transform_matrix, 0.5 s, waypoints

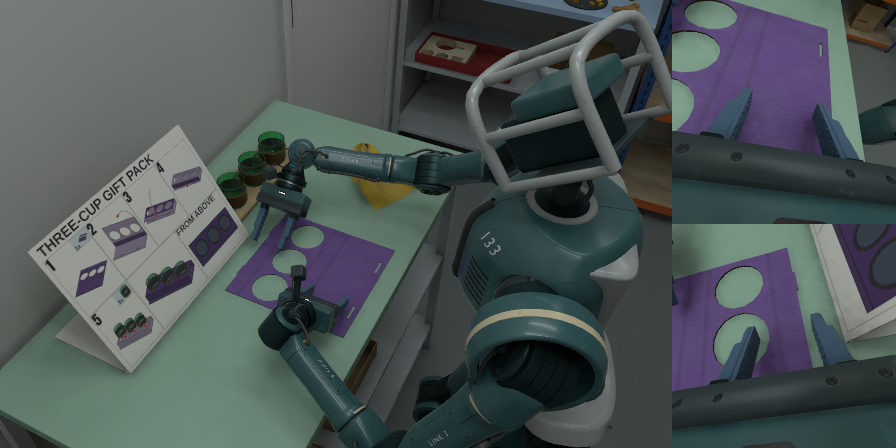R 566 -210 879, 19 77 -61, 97 -25 0, 57. L 403 -77 879, -22 -84 -50, -97 24 1, 68. Base. Camera 206 772 1914, 15 -71 -69, -98 -21 0
right matrix: 0.153 0.969 0.195 0.566 0.587 -0.248 0.771 -0.210 0.795 -0.004 -0.606 0.879; gripper: 0.057
left matrix: -0.112 -0.970 -0.216 0.403 -0.485 0.243 -0.840 -0.077 0.867 0.011 -0.498 0.879; gripper: 0.068
base: 0.000 0.000 0.000

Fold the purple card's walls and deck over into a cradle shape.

right matrix: 0.154 0.968 0.197 0.569 0.587 -0.250 0.770 -0.196 0.795 -0.003 -0.607 0.860
left matrix: -0.111 -0.971 -0.213 0.399 -0.486 0.240 -0.840 -0.089 0.867 0.010 -0.499 0.851
